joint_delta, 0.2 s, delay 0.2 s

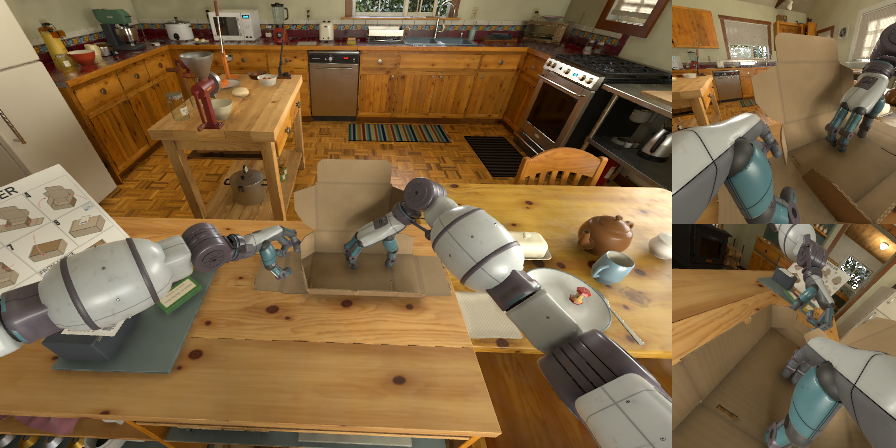R joints 63 21 -46 77 78 -83 -62, 718 -7 22, 1 1 -100, -16 99 1, 80, tips 22 8 153, 30 108 155, 6 109 154. L joints 49 61 -53 109 56 -30 49, 668 211 45, 6 -54 -84, -99 8 -12, 33, tips 23 -21 138, 23 -96 140, 8 -54 93. Torso joints 524. Base. Head 9 41. Camera 160 12 648, 75 11 -66, 15 -99 0

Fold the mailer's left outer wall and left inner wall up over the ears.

R493496500481504507483485t501507501i500500500m501500502 L590511436440774495122499t500500500i500500500m500500500 T498 B500500500
